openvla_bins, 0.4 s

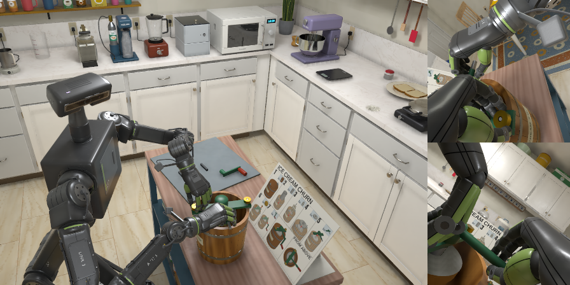R 48 266 1272, 59 41 70, 61 -79 -6, 10, tips 16 33 125, 21 61 125, 4 55 126, -12 53 122, -28 55 109. L -68 231 1336, -1 84 54, -66 -41 63, 21, tips 15 -28 125, 22 -64 126, 4 -64 126, -12 -61 122, -28 -63 109. Base. Camera 1946, 1 -84 -54

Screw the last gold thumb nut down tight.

128 128 128 128 128 128 95 128 120 128 128 135 128 128 139 128 128 140 128 128 140 128 128 128 129 128 129 129 8 132 101 113 127 142 122 128 136 124 128 129 128 128 129 128 128 128 128
